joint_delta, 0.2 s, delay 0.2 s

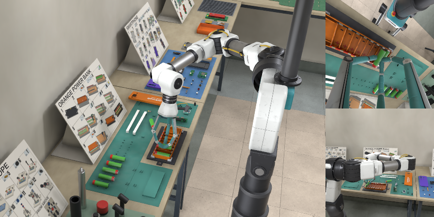R joints 73 54 -90 115 -100 72 149, 402 -117 51, 0 19 -98, -2 98 19, 10, tips 0 -15 197, 4 9 195, -3 9 196. Torso joints 405. Base. Camera 65 1356 1227, 20 -81 -55, -96 -27 6

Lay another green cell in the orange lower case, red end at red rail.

R494500499501492494520547t500539482i462472474m538470473 B500500500
